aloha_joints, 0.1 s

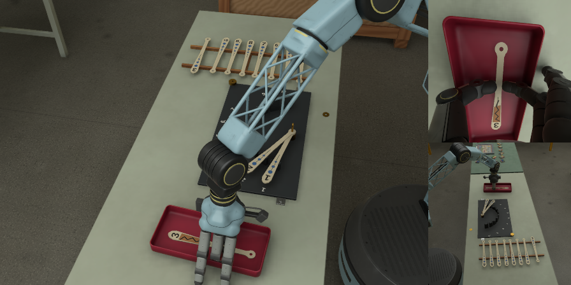R joints -8 55 20 78 -15 45 -38, 815 311 0, 2 12 -99, 36 92 12, 9, tips 0 -18 156, 30 95 176, 0 15 160, -30 106 172. Torso joints 507. Camera 855 937 1008, -3 -70 -71, -100 8 -4
[-0.144, 0.965, 0.355, 1.369, -0.267, 0.792, -0.670, 0.06, 0.000, -0.018, 0.156, 0.030, 0.095, 0.176, 0.000, 0.015, 0.160, -0.030, 0.106, 0.172, 0.507]

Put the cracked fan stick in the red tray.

[-0.138, 0.956, 0.360, 1.377, -0.264, 0.793, -0.673, 0.16, 0.000, -0.028, 0.158, 0.030, 0.112, 0.167, 0.000, 0.020, 0.160, -0.030, 0.117, 0.164, 0.507]
